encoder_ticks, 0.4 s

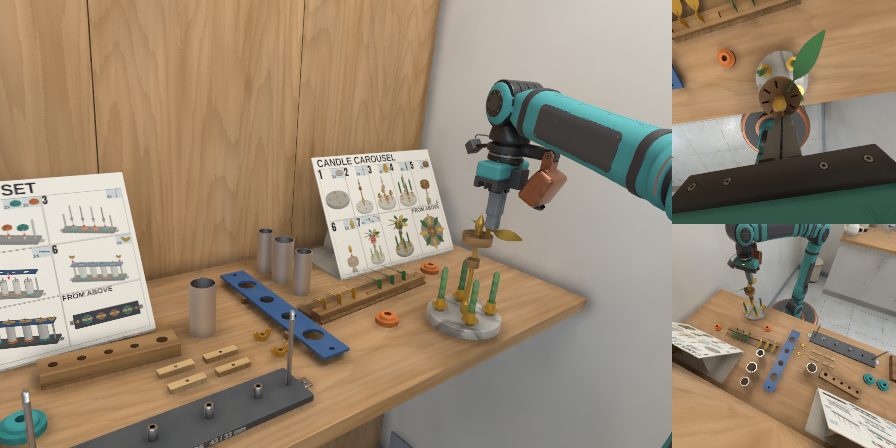R joints 34 -16 100 0 97 153, 408 -232 228, 0 1 -100, -12 -99 -1, 1. Camera 56 700 517, 59 -74 -32, -77 -64 8
2435,1863,3180,2052,3149,3791,1

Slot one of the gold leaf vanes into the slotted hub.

2435,1863,3183,2052,3146,3790,0
